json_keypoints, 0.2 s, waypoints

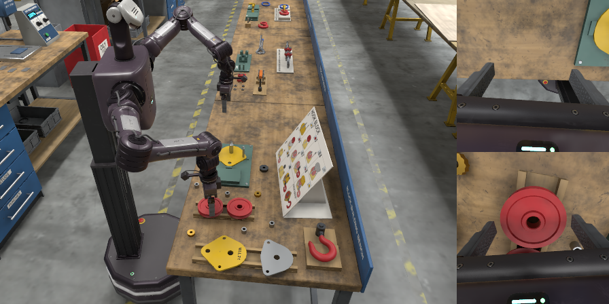R 357 -348 918, 0 0 -100, -10 99 0, 110. L 459 229 1028, -1 0 -100, -23 -97 0, 110. Base. Camera 371 -1364 1920, 5 80 -60, 100 -7 -1
{"right": {"points": [356.6, -347.7, 1037.8, 363.6, -412.8, 918.1, 349.9, -283.5, 917.5]}, "left": {"points": [459.6, 229.2, 1147.7, 443.6, 166.0, 1027.8, 474.1, 292.4, 1027.6]}, "base": [0.0, 0.0, 0.000]}

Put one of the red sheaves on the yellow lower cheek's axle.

{"right": {"points": [357.6, -348.2, 1022.9, 363.3, -399.9, 902.5, 352.1, -294.5, 903.3]}, "left": {"points": [460.4, 228.3, 1146.8, 444.7, 165.1, 1026.9, 474.4, 291.6, 1026.7]}, "base": [-0.4, -0.2, 0.000]}
